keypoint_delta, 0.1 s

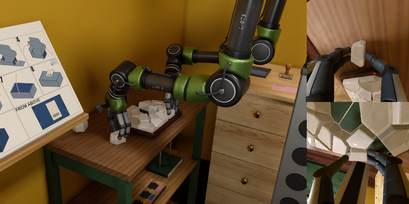R 96 594 1224, 4 95 -32, 33 29 90, 43, tips 0 -30 145, 12 29 147, -12 30 147. L -100 605 1046, 10 99 -13, -59 16 79, 31, tips 0 25 146, 12 -23 147, -12 -23 147. Base. Camera 641, 2 42 91, 100 -4 0

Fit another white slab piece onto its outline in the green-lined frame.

R499496499498497493500502501t500499500i500502500m500502500 L500500500510497487490503513t500497500i500504500m500503500 B500500500
